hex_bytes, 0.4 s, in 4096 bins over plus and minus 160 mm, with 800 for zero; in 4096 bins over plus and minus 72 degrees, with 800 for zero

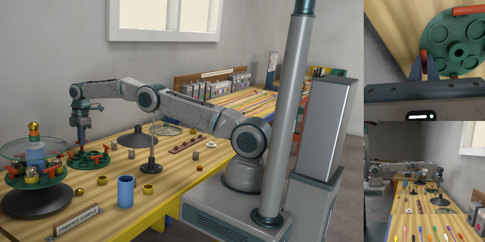R -401 510 1252, 0 100 0, 63 0 -77, 10. Base. Camera 570, 2 29 96, 100 -7 0

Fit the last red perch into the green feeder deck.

7FB7FB877800800800FFF800800800
